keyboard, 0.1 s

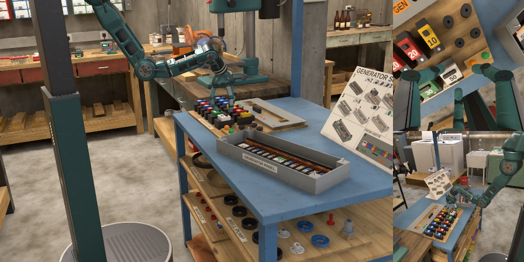R 99 469 1586, 6 99 -16, -65 -8 -75, 61, tips 0 -39 152, 34 19 152, -34 20 152. Base. Camera 576, -2 34 94, 100 6 0

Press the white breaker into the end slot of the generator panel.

-
